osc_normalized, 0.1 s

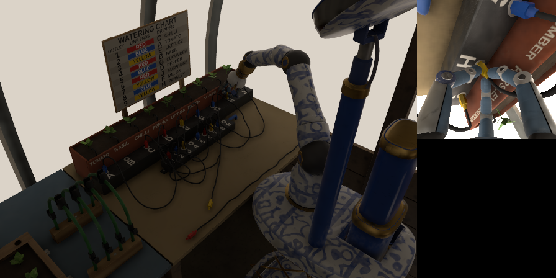R 692 -305 94, 53 0 -85, 85 0 53, 10, tips 0 -18 147, 10 5 144, -9 4 143. Base. Camera -322 887 1037, 55 -57 -62, -73 -68 -1

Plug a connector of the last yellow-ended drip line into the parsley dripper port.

[0.001, 0.001, 0.003, 0.000, 0.000, 0.000, 1.00, 0.000, 0.000, 0.000, 0.007, 0.004, 0.004, 0.000, 0.000, 0.000, 0.000, 0.000, 0.000]
